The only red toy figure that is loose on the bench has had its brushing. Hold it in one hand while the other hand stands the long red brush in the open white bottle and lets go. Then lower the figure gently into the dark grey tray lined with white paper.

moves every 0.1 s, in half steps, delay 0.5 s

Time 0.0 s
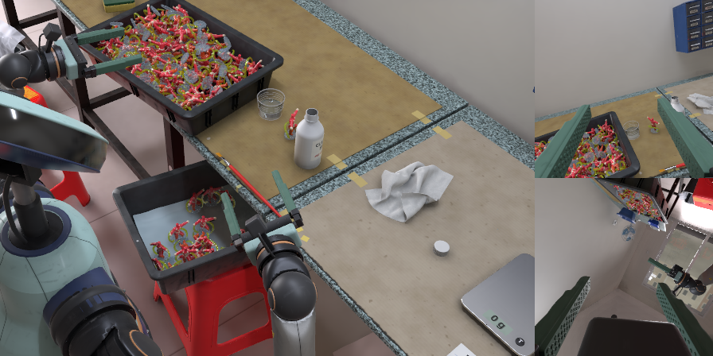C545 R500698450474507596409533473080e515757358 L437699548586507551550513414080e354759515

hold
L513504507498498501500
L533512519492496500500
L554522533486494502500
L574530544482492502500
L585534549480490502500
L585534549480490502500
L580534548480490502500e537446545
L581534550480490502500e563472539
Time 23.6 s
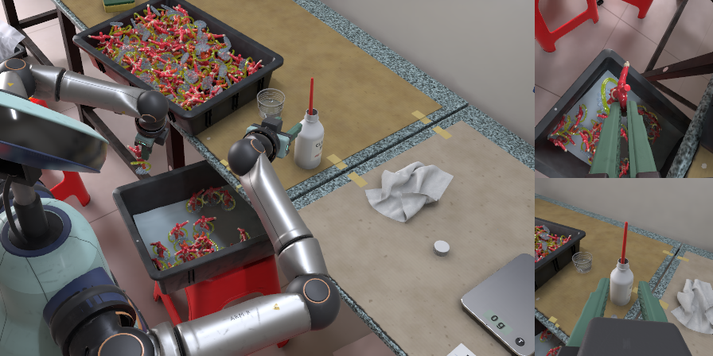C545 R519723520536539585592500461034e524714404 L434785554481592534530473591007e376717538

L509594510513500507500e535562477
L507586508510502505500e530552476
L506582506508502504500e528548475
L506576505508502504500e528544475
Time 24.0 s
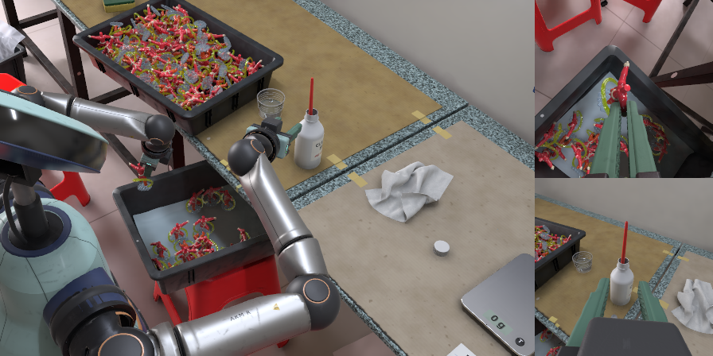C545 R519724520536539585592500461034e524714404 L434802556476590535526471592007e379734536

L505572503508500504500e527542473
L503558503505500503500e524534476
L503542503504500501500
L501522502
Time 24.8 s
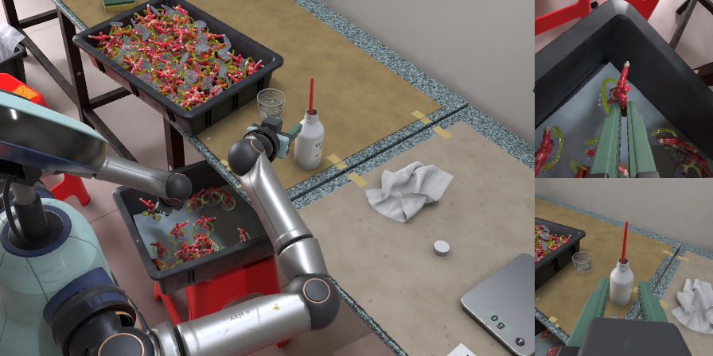C545 R519723520536539585592500461034e524714404 L437838559468583547529462588007e392757525

L500504500
L500508500
L500510500
L501510502501502502500
L502510499
L502510499
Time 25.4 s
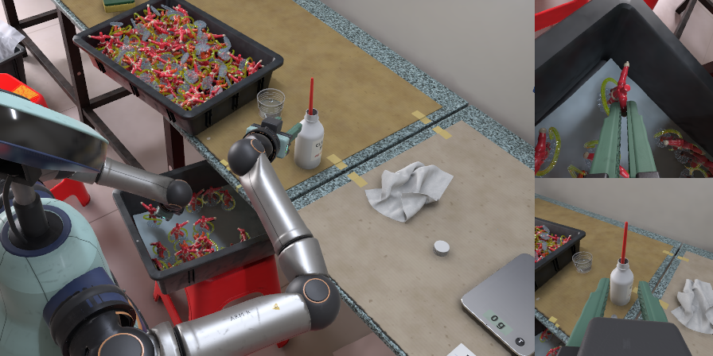C545 R519723520536539585592500461034e524714404 L437841559469582548529461587007e393759524

L500510500
L500510500
L500508500
L500508500
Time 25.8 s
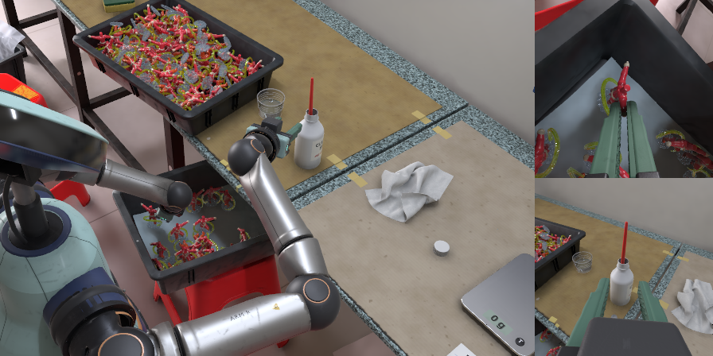C545 R519723520536539585592500461034e524714404 L437843559468582548530461587007e394759523

L499508498
L499508498
L500506500
L500506500
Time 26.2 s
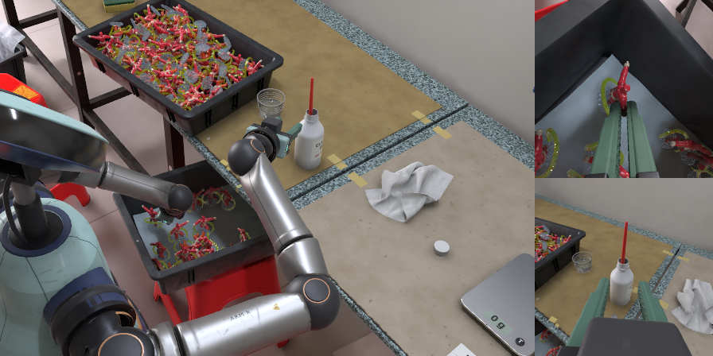C545 R519723520536539585592500461034e524714404 L437845559468582548530461587007e395760522

L500508500
L500508500
L500500500
hold
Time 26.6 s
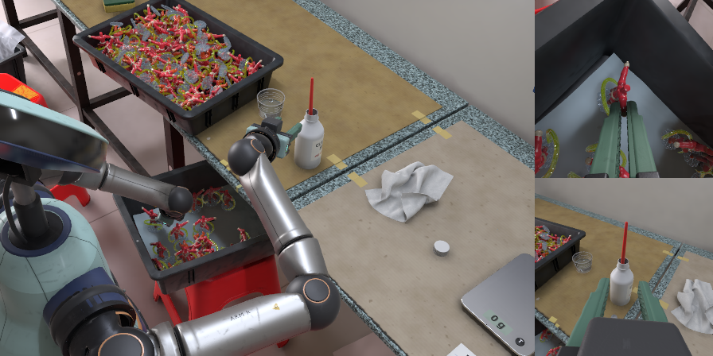C545 R519723520536539585592500461034e524714404 L437847559468582548530461587007e395761522

hold
hold
hold
hold
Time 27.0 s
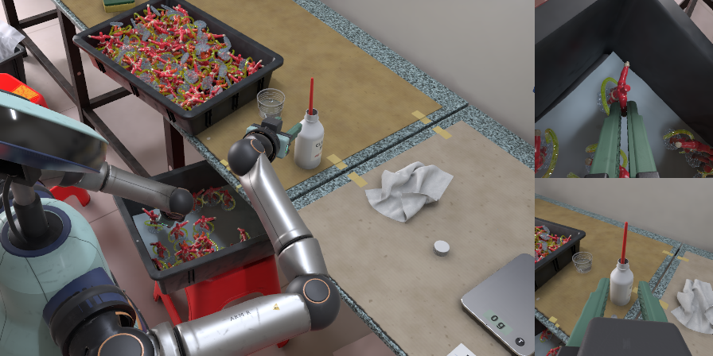C545 R519723520536539585592500461034e524714404 L437848559468581549531460587007e396761521

L500500500500500500524
hold
hold
hold
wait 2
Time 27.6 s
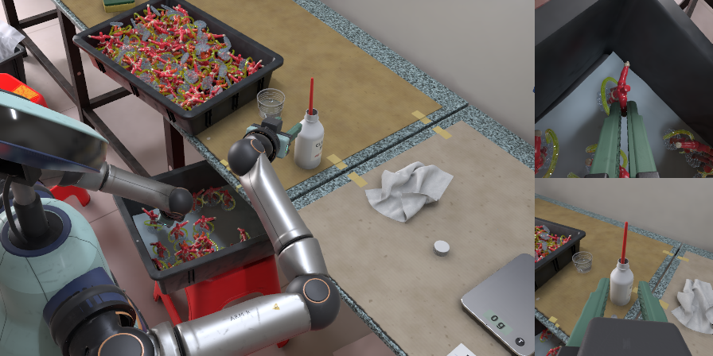C545 R519723520536539585592500461034e524714404 L437848559468582548530461587007e396761521

L503492497
L507480489
L511468482
L512460479e490498503
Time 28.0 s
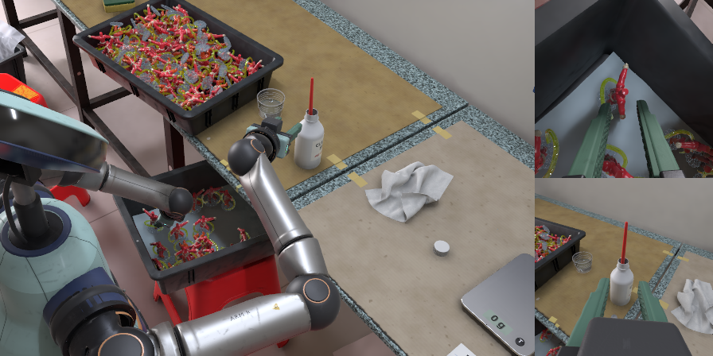C545 R519723520536539585592500461034e524714404 L437848559468582548530461587031e396761521

L513452481e489496504
L510440484e488488510
L508424487
L503412489
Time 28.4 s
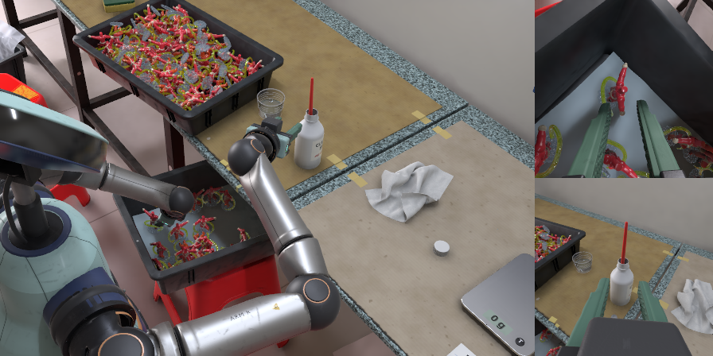C545 R519723520536539585592500461034e524714404 L438845558468582548530461587031e395761522

L495408485
L485408479e474480517
L476420478e471488509
L473436479e472492505
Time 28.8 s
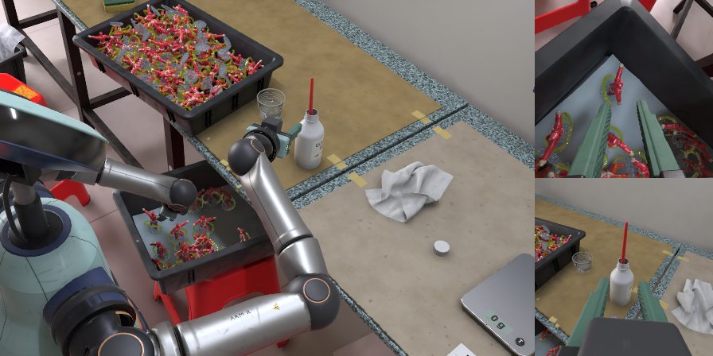C545 R519723520536539585592500461034e524714404 L440833554469582548531461587031e393759523

L475452481e478494503
L481466485e484498501
L489478491
L494490495
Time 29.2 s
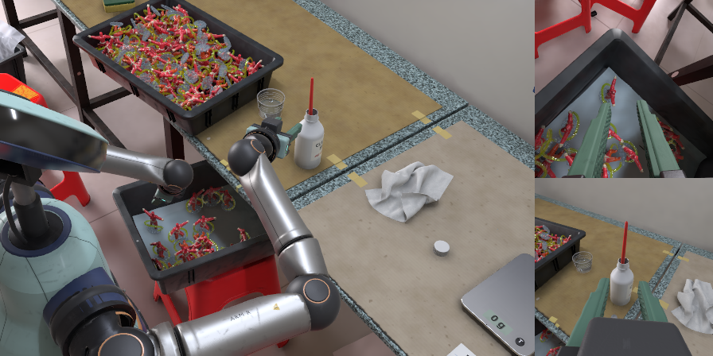C545 R519724520536539585592500461034e524714404 L439813550469582548531460587031e388754527

L500498500500498500500
L500500500
hold
hold
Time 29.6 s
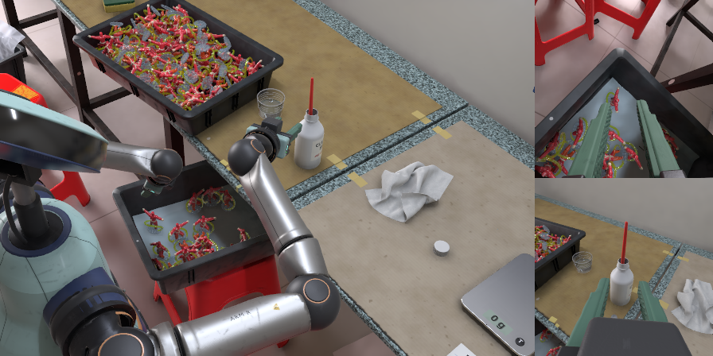C545 R519723520536539585592500461034e524714404 L434804546469582548531461587031e383752528

hold
hold
hold
hold
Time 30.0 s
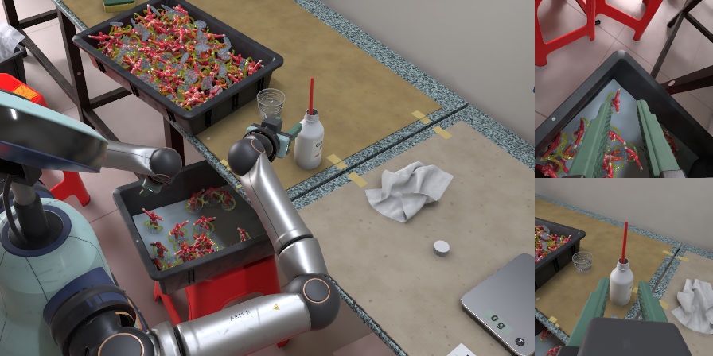C545 R519723520536539585592500461034e524714404 L434803546468582548530461587031e382752528

hold
hold
hold
hold
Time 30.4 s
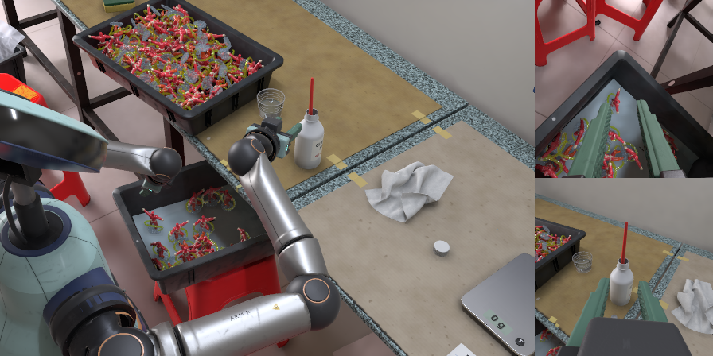C545 R519723520536539585592500461034e524714404 L434803546468582548530461587031e382752528

hold
hold
hold
hold
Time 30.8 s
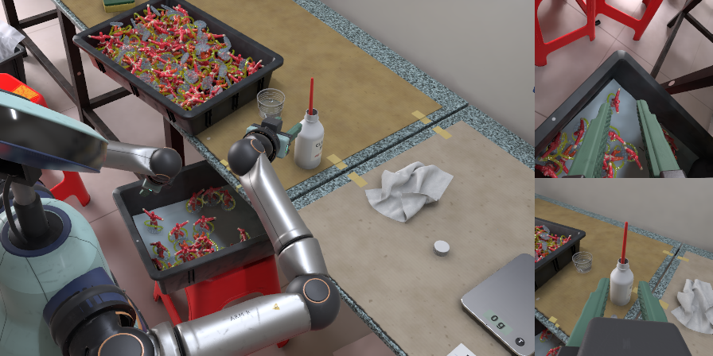C545 R519723520536539585592500461034e524714404 L434803546468582548530461587031e382752528

done
